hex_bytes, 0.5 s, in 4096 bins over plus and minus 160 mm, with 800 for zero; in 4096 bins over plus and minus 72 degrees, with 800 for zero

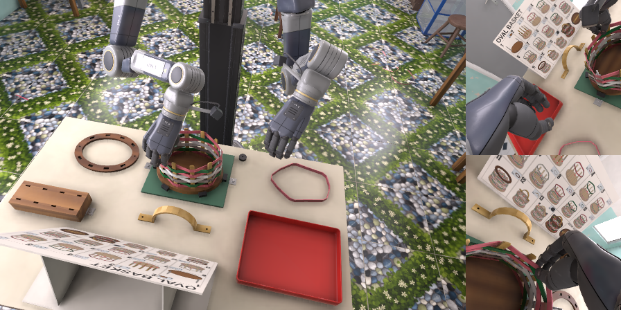R -138 690 534, -16 99 6, -36 0 -93, 0, tips 15 40 123, 21 52 125, 4 53 124, -13 47 122, -28 49 109. L 154 595 525, 0 100 0, 64 0 77, 17, tips 15 -31 124, 21 -63 126, 4 -63 125, -13 -64 121, -27 -66 109. Base. Camera 813, 6 77 63, 100 -7 0

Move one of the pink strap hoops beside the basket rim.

7A68055C777E7F47ADFFF7FF7FC80F7FF7F27FF800800800800800800800800800800800800800800800D17800800800800800800800800800800800800800800800800800800
